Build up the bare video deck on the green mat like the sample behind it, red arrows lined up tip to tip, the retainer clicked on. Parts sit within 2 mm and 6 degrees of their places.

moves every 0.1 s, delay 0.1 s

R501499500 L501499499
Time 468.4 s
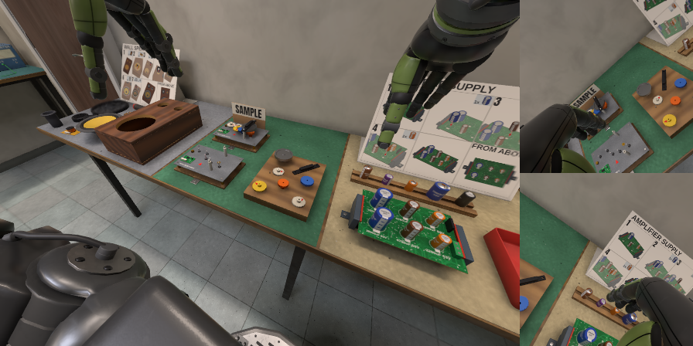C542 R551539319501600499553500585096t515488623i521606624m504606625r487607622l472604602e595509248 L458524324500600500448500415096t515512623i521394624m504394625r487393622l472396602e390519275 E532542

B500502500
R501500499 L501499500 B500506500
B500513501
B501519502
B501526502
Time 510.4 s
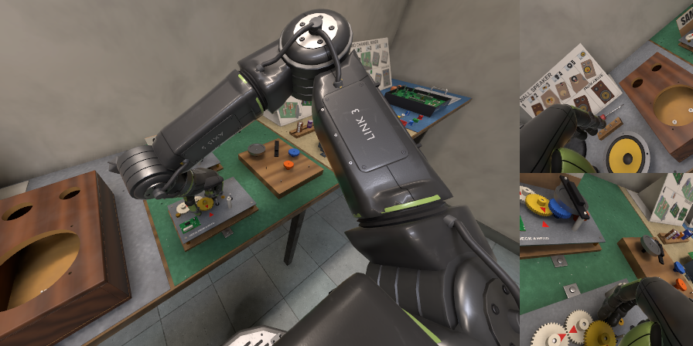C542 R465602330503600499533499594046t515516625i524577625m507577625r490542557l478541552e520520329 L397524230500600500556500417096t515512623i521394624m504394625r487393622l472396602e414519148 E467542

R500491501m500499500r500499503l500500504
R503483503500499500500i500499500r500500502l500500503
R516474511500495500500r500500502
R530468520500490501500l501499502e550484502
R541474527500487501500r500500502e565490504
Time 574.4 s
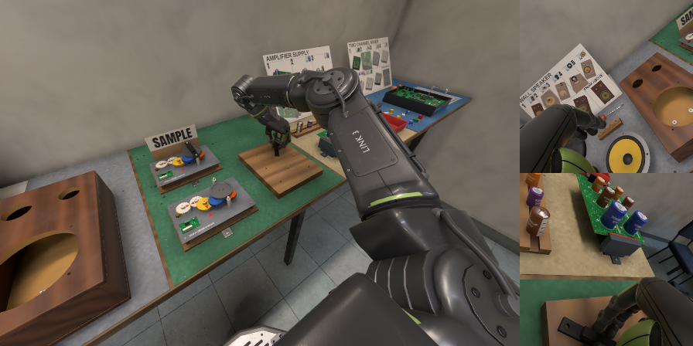C542 R516602398501600500600499492008t515535624i524556626m506559625r490540561l479540555e536539341 L397524230500600500556500417096t515512623i521394624m504394625r487393622l472396602e413519148 E467542

R500483500
R500483499r500501497l500500498
R500486499
R501492500
R501497500r499501499l500501499
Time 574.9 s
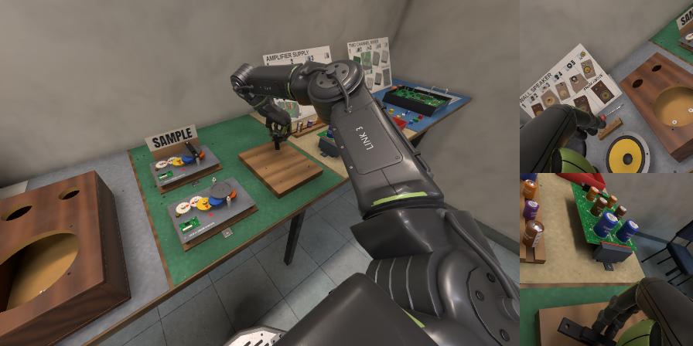C542 R516594398501600500600499492008t515535624i524556626m506559625r491541557l479540552e536536340 L397524230500600500556500417096t515512623i521394624m504394625r487393622l472396602e413519148 E467542

hold
hold
R497495495500499500500r500502499l500501499
R492489488500497500500
R483486475500493500500
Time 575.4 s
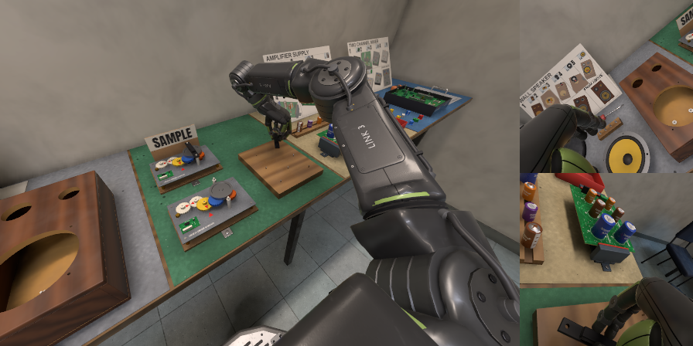C542 R515592395501600500600499494008t515535624i524556626m506559625r490543556l478542551e537534339 L397524230500600500556500417096t515512623i521394624m504394625r487393622l472396602e413519148 E467542

R475487463500489499500
R472489457501487499500
R471492455500487500500
R471495455500488500500e495483492
R470496456500488499500
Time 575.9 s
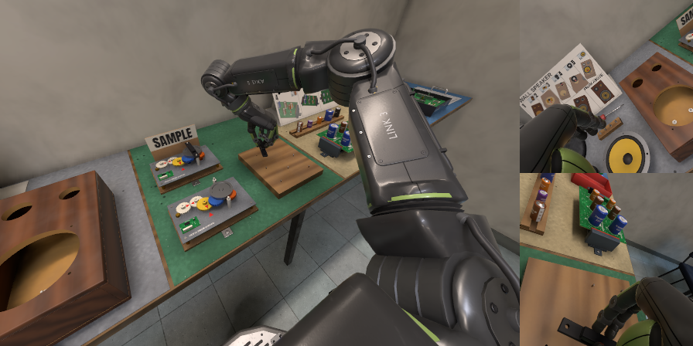C542 R499587373502600502599498517008t515535624i524556626m506559625r490543556l478542551e540523335 L397524230500600500556500417096t515512623i521394624m504394625r487393622l472396602e413519148 E467542

R470497457500487499500
R471498457500487500500
R470500456500487500500
R471501456500488499500
R474503461500489499500
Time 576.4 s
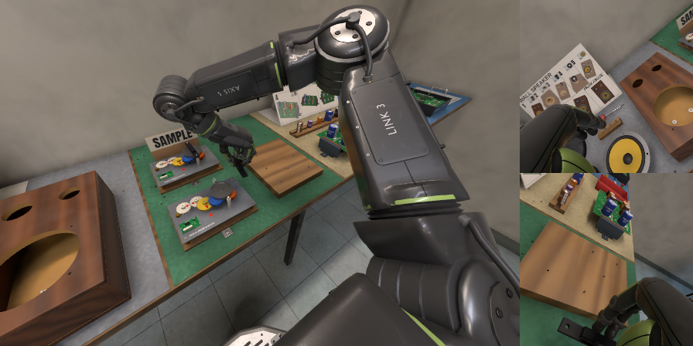C542 R483587348503600504592496540008t515535624i524556626m506559625r490543556l478542551e530518331 L397524230500600500556500417096t515512623i521394624m504394625r487393622l472396602e413519148 E467542

R478505468500490500500e478491488
R486506478499493500500e482489488
R493505488e489493492
R498503495499499501500e495497496
hold
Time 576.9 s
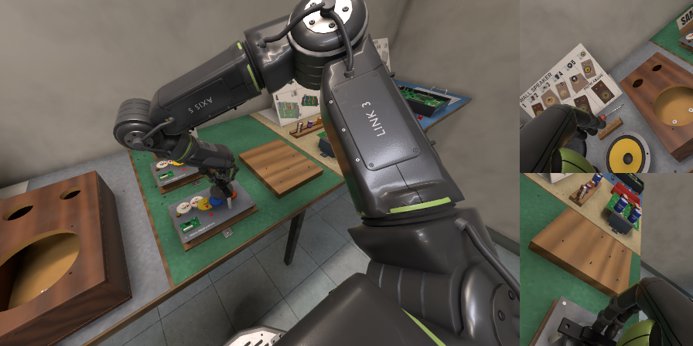C542 R476590337503600504587496550008t515535624i524556626m506559625r490543556l478542551e522515327 L397524230500600500556500417096t515512623i521394624m504394625r487393622l472396602e414519148 E467542

hold
hold
R500500501499501500500
R500501502499501499500
R500502502
